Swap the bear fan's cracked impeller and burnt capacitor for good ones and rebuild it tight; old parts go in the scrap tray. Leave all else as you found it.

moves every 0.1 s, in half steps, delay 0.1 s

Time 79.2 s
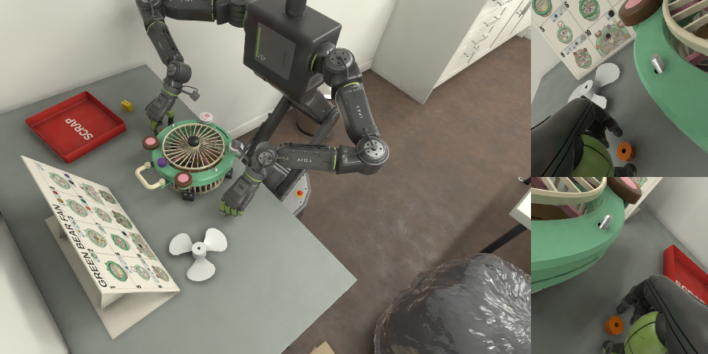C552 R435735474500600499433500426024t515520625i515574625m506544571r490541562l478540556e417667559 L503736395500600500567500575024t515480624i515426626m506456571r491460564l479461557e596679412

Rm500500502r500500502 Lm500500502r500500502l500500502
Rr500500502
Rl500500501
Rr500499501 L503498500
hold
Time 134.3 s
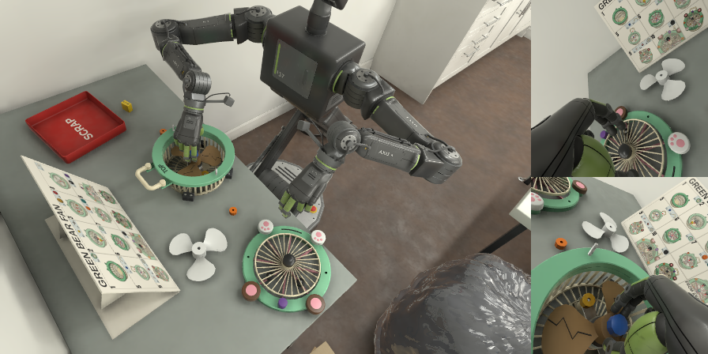C552 R469716434500600500473500404031t515524624i524569626m506570626r490540566l479539560e436674524 L543692375500600500568500574053t515488624i524419625m506419625r490460566l479461560e634663397

R501498502501534502500t500504500i500494500m500499500
Rt500504500i500494500
Rt500499500i500494500m500500499
R501500504500500500500t500505499i499497499m500495498l500500499
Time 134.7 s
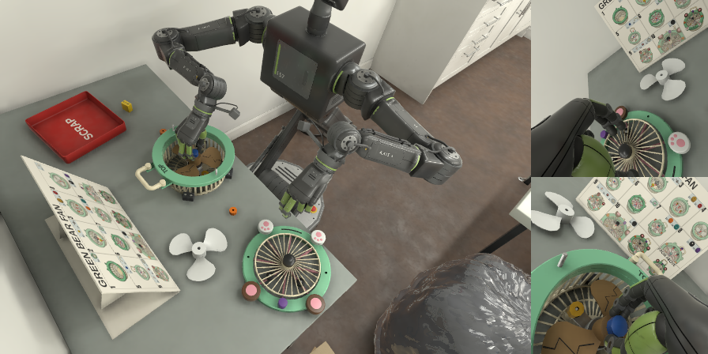C552 R469716433500600500441500419023t515527625i524564626m506568626r490540566l479539560e438676517 L543692375500600500568500574053t515488624i524419625m506419625r490460566l479461560e634663397

Rt501512496i498493497m500491497r500500497l500500497
R501498504500466500500t502520494i497490496m499488496l501500497
R499496506502422499500r500500497
R498494507500402497500r500500497l501501498e483478559
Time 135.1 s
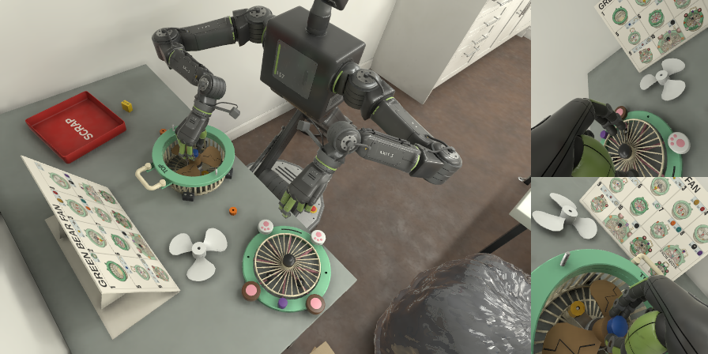C552 R469716433500600500449500414021t515529624i524563626m506567626r490540564l479539558e438676519 L543692375500600500568500574053t515488624i524419625m506419625r490460566l479461560e634663397

R497494505500406497500l501500498
R495494504498410497500t499517494i499491497r500500497l500500498
R497494502498412497500r500500497l500500498
R496492501498414497500
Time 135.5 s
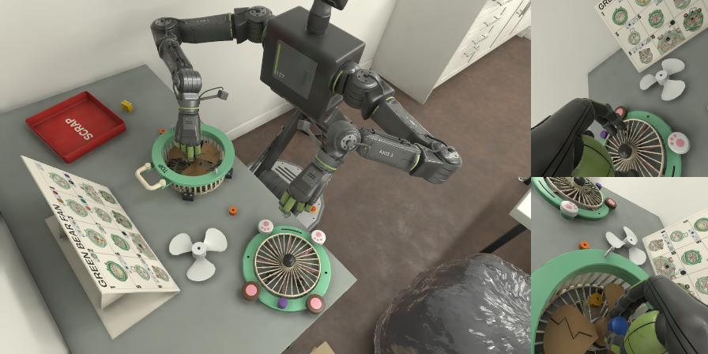C552 R469715434499600501517501401017t518531624i523561625m505564625r490540561l479540555e435673528 L543691375500600500568500574053t515488624i524419625m506419625r490460566l479461560e634663397

R496492498499412498500r500501497l500501498
R496492498499406498500
R496492498498418497500
R499492498498454497500t497518494r500501499l500501498
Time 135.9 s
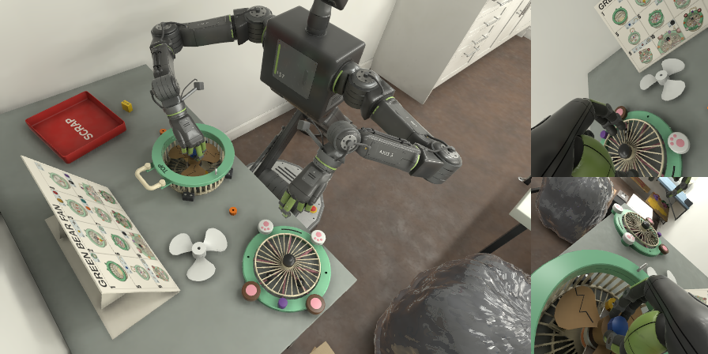C552 R468715434499600501574501433017t518531624i524561625m505564625r490541558l479541553e437675521 L543691375500600500568500574053t515488624i524419625m506419625r490460566l479461560e634663397

hold
hold
Rr499501499
R499492498
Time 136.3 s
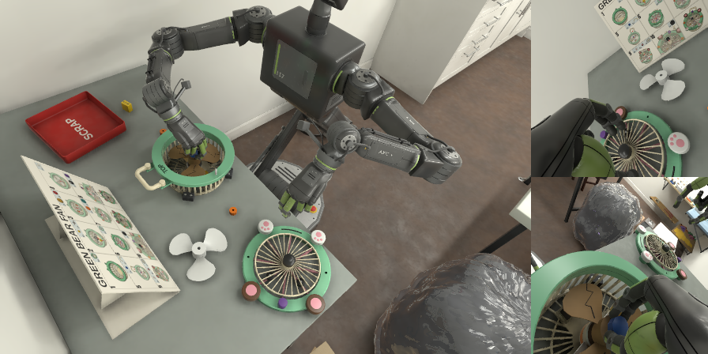C552 R468715434500600500586500449017t518531624i524561625m505564625r490541557l478542551e438676517 L543692375500600500568500574053t515488624i524419625m506419625r490460566l479461560e634663397

R499480498
R500466503498502501500e496476501
R499456511500506500500
R496458527500514500500
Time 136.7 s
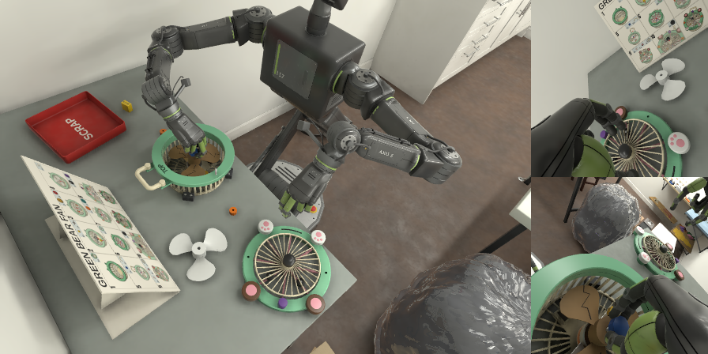C552 R468712434500600500586500449017t516531624i523560625m505565625r490542556l478542551e438673517 L543692375500600500568500574053t515488624i524419625m506419625r490460566l479461560e634663397

R494470543500524500500
R491482559500532500500
R489492576500542500500
R486498588500548500500
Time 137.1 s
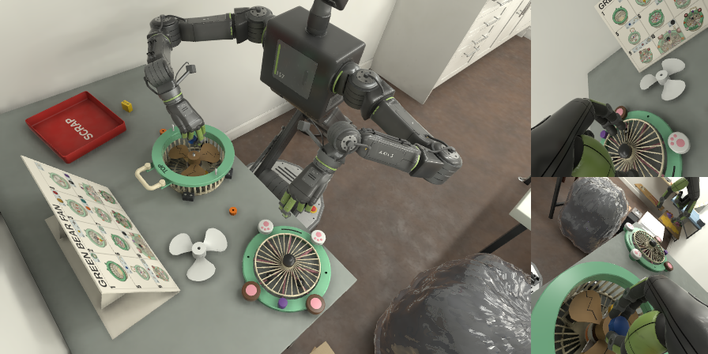C552 R467705442499600500576501435017t516531624i523560625m505565625r490542556l478542551e435670529 L543692375500600500568500574053t515488624i524419625m506419625r490460566l479461560e634663397

R485498599500554500500
R486498601500556500500
R488502594500554500500
R488512584502548499500
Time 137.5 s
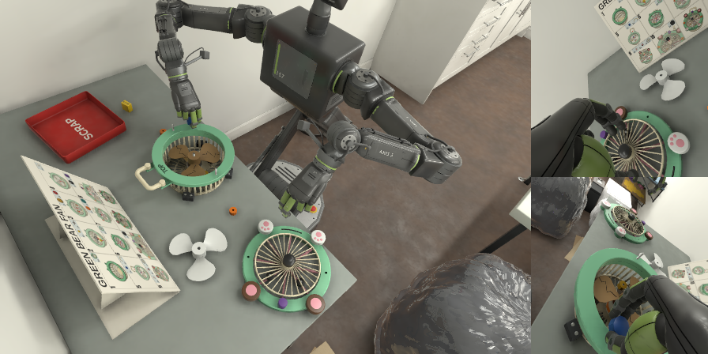C552 R463705463499600500545500411017t516531624i523560625m505565625r490542556l478542551e435668556 L543691375500600500568500574053t515488624i524419625m506419625r490460566l479461560e634663397

R489530573502542499500
R490548562501536502500t501517494r500501500
R494566551501528502500
R496576539500522500500
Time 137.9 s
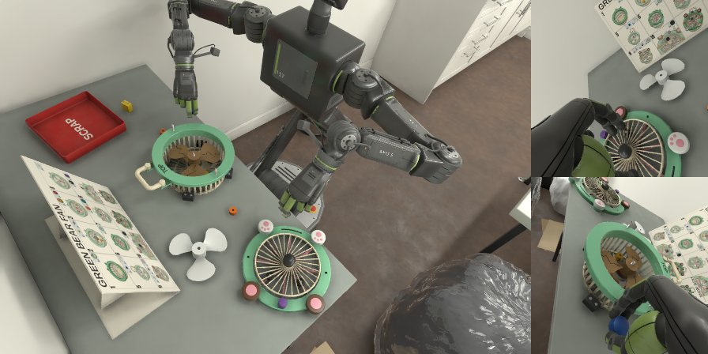C552 R461712479500600500514500401017t516531624i523560625m505565625r490542556l478542551e443666577 L543691375500600500568500574053t515488624i524419625m506419625r490460566l479461560e634663397

R497578528500516500500
R499572518500510500500
R500558510
R499544506
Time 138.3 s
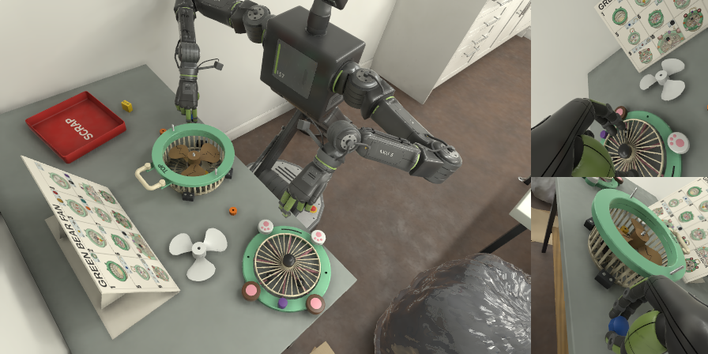C552 R460728485500600500501500400017t516531624i523560625m505565625r490543556l478542551e447667583 L543691375500600500568500574053t515488624i524419625m506419625r490460566l479461560e634663397

R500532503
R501520502
R500508500501502502500
Rt501511497i499495499m500494498
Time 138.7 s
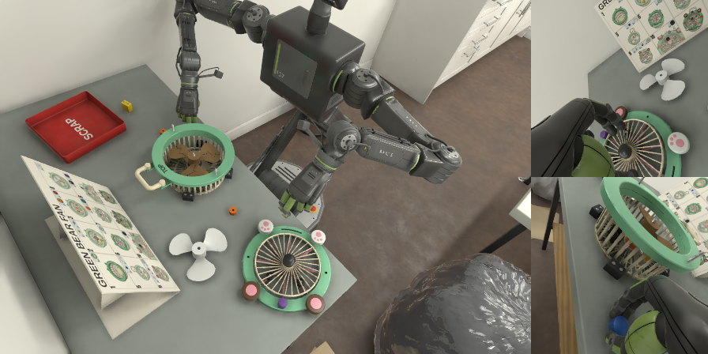C552 R460736486500600500501500400017t516531624i523560625m505565625r490543556l478542551e446669582 L543691375500600500568500574053t515488624i524419625m506419625r490460566l479461560e634663397

Rt500502500i500499500m500499500
Rt500498500i500502500m500502500
R500496500t500497500i500504500m500504500
R500494500t500493500i500510500m500508500r500499501l500499501
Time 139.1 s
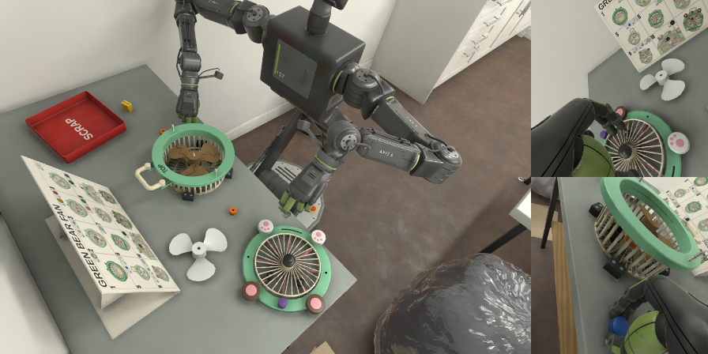C552 R460736485500600500500500400020t516529624i524561625m505566626r490543556l478542551e446669582 L543691375500600500568500574053t515488624i524419625m506419625r490460566l479461560e634663397

R501494502t499489500i500513500m500510500r500498504
R501494502t499492500i500509500m501506500l501498505
Rm501502500r500499507l501499504
Ri500501500
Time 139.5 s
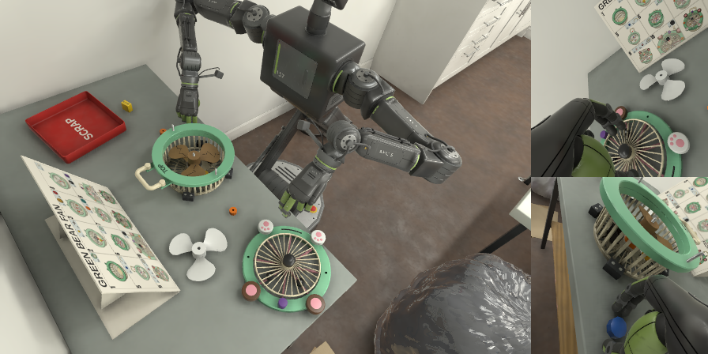C552 R460735485500600500500500400040t515520624i524574625m506576626r490541559l478540553e446669582 L543691375500600500568500574053t515488624i524419625m506419625r490460566l479461560e634663397

Rr500500504l501499503
Rr500500502
Rr500500502l500499502
Rl500500502
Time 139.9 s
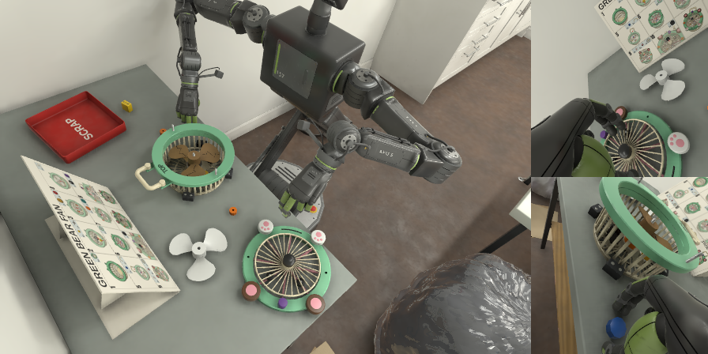C552 R460735485500600500500500400042t515519624i524575625m506576626r490540565l479539558e446669582 L543691375500600500568500574053t515488624i524419625m506419625r490460566l479461560e634663397

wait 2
R502486499
R502470499t500495500i500506500m500505500
R500454497
R501440494i500504500
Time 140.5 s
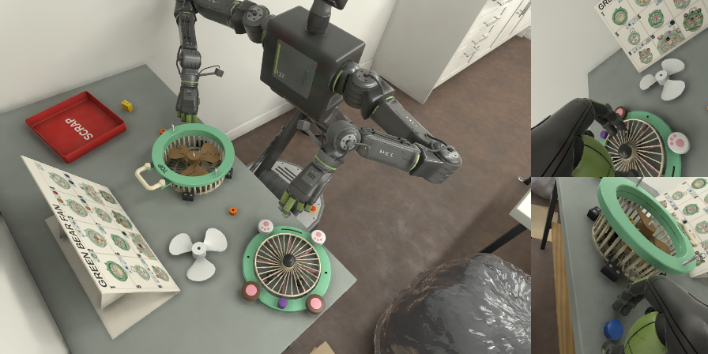C552 R460732485500600500500500400044t515518624i524576625m506577626r490540566l479539559e446668583 L543691375500600500568500574053t515488624i524419625m506419625r490460566l479461560e634663397

R503428488499502498500
R504420479499504498500
R505422471500506500500e479488468
R506430462501508502500
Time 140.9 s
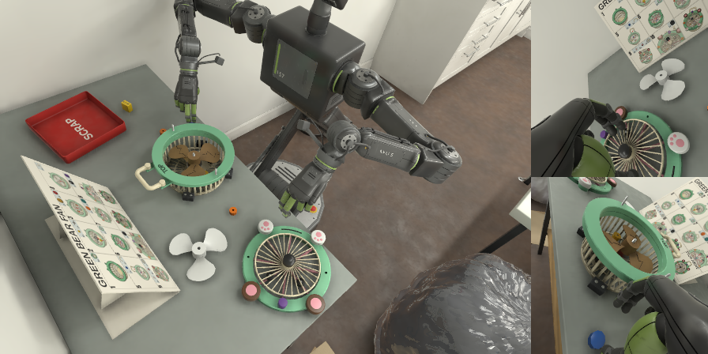C552 R460718483500600500499500400051t515514624i524580625m506581626r490540566l479539559e446666582 L543691375500600500568500574053t515488624i524419625m506419625r490460566l479461560e634663397

R507448451500508500500
R511468440500510500500
R513484426500514500500
R513494413500518500500
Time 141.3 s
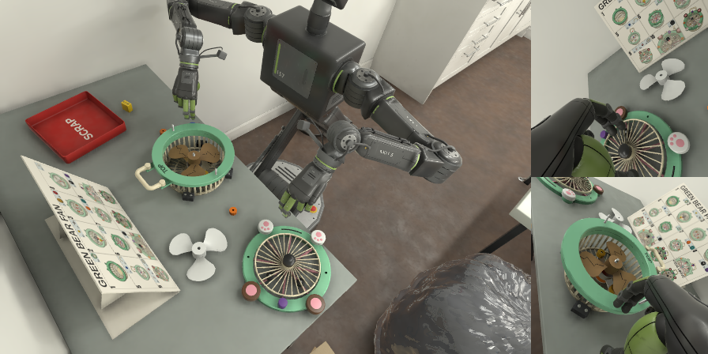C552 R462706472500600500492500400051t515514624i524580625m506581626r490540566l479539559e439666568 L543691375500600500568500574053t515488624i524419625m506419625r490460566l479461560e634663397

R515498403501520502500
R518498401500520503500e485506376
R516498408498518501500e497498387
R514500422498516501500
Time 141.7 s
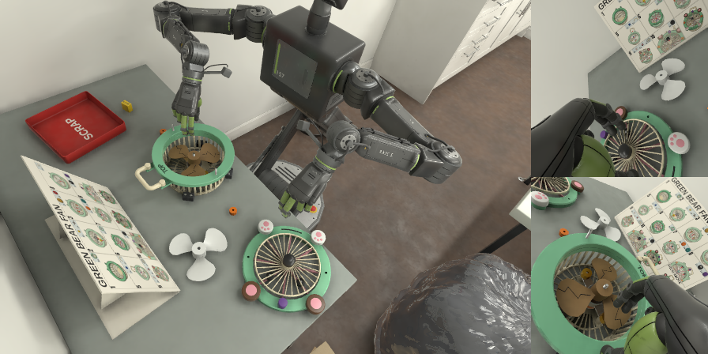C552 R465705451500600501478501402051t515514624i524580625m506581626r490540566l479539559e434668542 L543692375500600500568500574053t515488624i524419625m506419625r490460566l479461560e634662397

R511504437498514501500
R508508450498510501500
R505510465498506501500
R504510479498504501500
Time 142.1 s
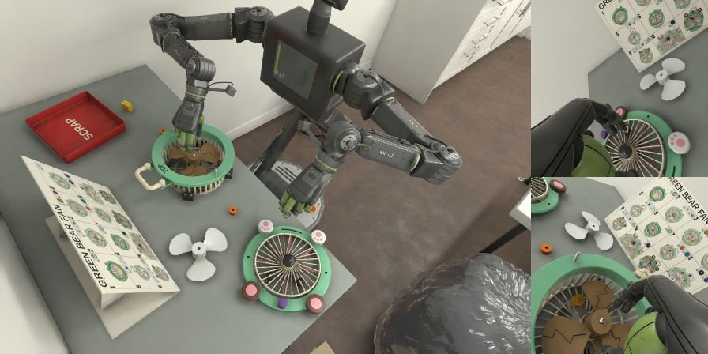C552 R468706436500600501468501405051t515514624i524580625m506581626r490540566l479539559e435669525 L543692375500600500568500574053t515488624i524419625m506419625r490460566l479461560e634663397

R502506493
R500500500
hold
hold
hold
